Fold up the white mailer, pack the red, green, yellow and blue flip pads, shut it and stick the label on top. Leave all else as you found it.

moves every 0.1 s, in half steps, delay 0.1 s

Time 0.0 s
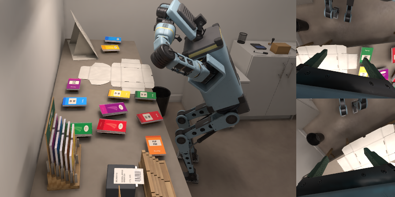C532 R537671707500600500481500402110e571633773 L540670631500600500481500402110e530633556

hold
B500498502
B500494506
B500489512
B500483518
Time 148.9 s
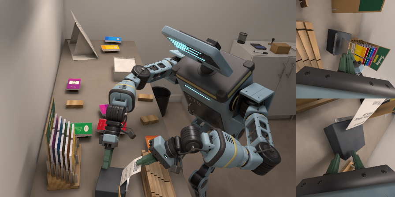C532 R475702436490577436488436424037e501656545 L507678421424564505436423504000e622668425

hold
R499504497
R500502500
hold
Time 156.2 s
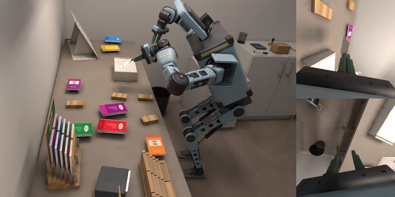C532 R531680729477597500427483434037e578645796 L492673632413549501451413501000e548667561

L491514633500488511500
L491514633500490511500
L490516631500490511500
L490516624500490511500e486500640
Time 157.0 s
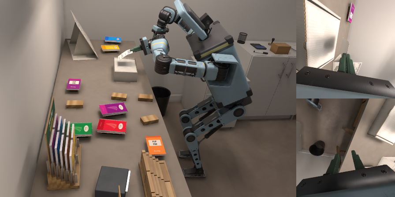C532 R531680730477597500427483434037e578645796 L488679679408538488463407495000e538667609

L500500500
L500500500
L499502502
L499512502500502500500
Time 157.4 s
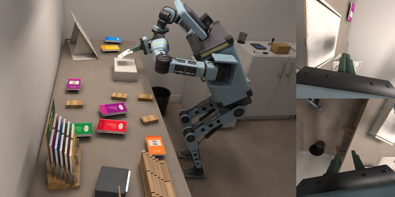C532 R531680730477597500427483434037e578645796 L488679680408538488463407495000e538667609

L498524504
L497538503500502500500
L498548504500504500500
L507552505
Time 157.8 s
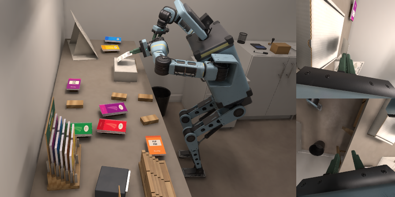C532 R531680730477597500427483434037e578645796 L488686680408538489463407495000e538671608

L514552504
L518548503
L517544501e503518503
L513534501
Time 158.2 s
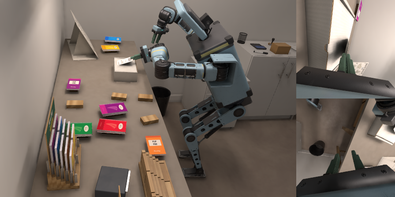C532 R531680730477597500427483434037e578645796 L491696681408538490463407496000e539676609

L508520501
L504510502
hold
hold
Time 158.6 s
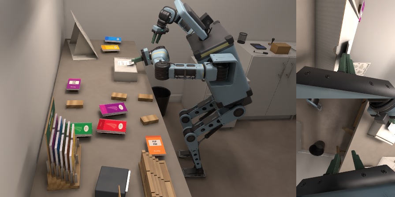C532 R531680729477597500427483434037e578645796 L492699681408538490463407496000e539678609

L500496500500500500514
L502494501
L510494502
L521494502
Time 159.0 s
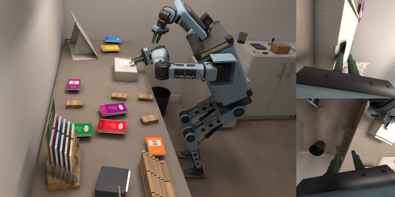C532 R531680729477597500427483434037e578645796 L492699681408538490463407496014e539678609

L535494504
L543492506499500497486
L525492502502500486500
L495492496504498469500
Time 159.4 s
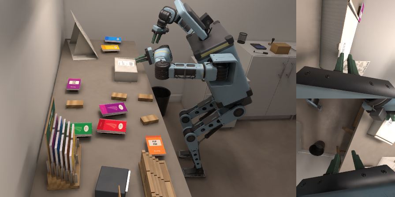C532 R532680730477597500427483434037e578645796 L500697682410541490459409495000e539678610

L471500492506498446500
L462504492508500431500
L467508495509500439500e499488502
L476514496506500457500
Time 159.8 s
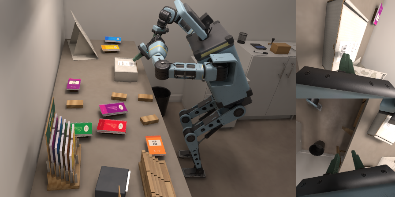C532 R531680729477597500427483434037e578645796 L494697681432573492428432492000e539677610

L486526498502500479500
L494538499501500494500
L498528499
L500508500
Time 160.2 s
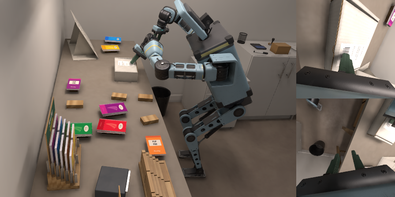C532 R532680729477597500427483434037e578645796 L491702680443582494419442491000e539678611

L496494498
L490482498
L471478496
L457486494
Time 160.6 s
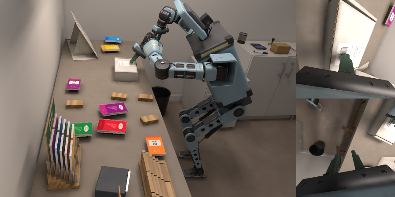C532 R531680729477597500427483434037e578645796 L490700680443582494418443491000e539677611

L461512494
L473532497
L486526498
L494510498
